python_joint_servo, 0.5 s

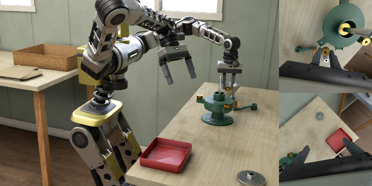R joints 149 32 -117 128 106 -82 -68, 366 -152 1092, 44 -25 -86, -50 -87 0, 110. L joints 115 47 -121 89 107 -78 136, 492 282 946, 0 0 -100, -98 -19 0, 27. Torso joints 375. Base. Camera 637 -1287 1425, -34 88 -32, 93 36 0
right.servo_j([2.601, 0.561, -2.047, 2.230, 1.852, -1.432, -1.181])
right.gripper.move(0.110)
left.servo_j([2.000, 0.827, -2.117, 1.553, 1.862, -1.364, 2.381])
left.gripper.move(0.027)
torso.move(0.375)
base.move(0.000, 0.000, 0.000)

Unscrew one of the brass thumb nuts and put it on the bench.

left.servo_j([2.018, 1.038, -2.112, 1.825, 1.751, -1.373, 1.524])
left.gripper.move(0.014)
